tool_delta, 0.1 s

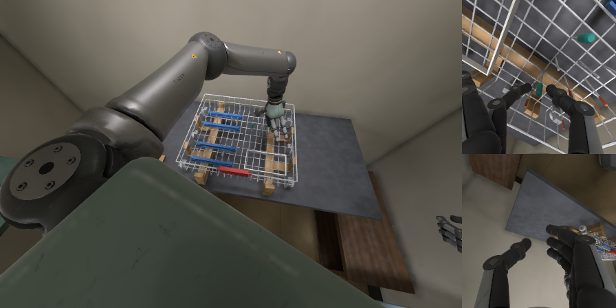R 614 467 61, -13 77 63, -91 16 -38, 25, tips 0 -22 145, 23 20 147, 0 21 146, -23 20 147. L 198 584 524, 10 99 -10, -33 13 94, 23, tips 0 21 145, 23 -103 129, 0 -20 146, -23 -101 130. Base. Camera 733, 0 85 53, 100 0 0

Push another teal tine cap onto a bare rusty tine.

R500500500t500500500i500501500m500500500r500500500 L500500499500501500499t500501500i500501501m500500500r500499499 B500500500
